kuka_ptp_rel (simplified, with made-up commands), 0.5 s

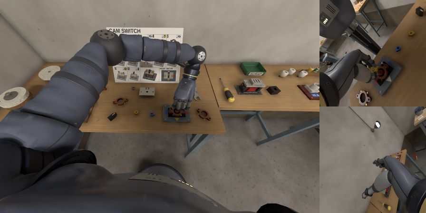R joints -34 58 94 141 70 -67 115, 358 -444 1327, 90 43 -4, 43 -90 0, 96, tips 15 -12 123, 21 106 124, 4 106 125, -13 107 122, -28 104 102. L joints 94 6 -106 73 129 -98 -127, 443 7 947, -1 -2 -100, 98 -17 0, 15, tips 15 -32 124, 21 -58 124, 3 -65 126, -12 -58 121, -28 -59 109. Torso joints 694. Head 14 56. Camera 119 17 1394, 54 13 -83, 24 -97 0

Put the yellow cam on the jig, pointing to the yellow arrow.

R: PTP_REL {A1 0.05, A2 0.51, A3 0.35, A4 -0.26, A5 0.21, A6 -0.36, A7 0.14}
L: PTP_REL {A1 -2.75, A2 -1.10, A3 -2.99, A4 -1.66, A5 -1.42, A6 3.12, A7 -2.21}
L: GRIP(0.6)
SET_torso({t1 -2.7})
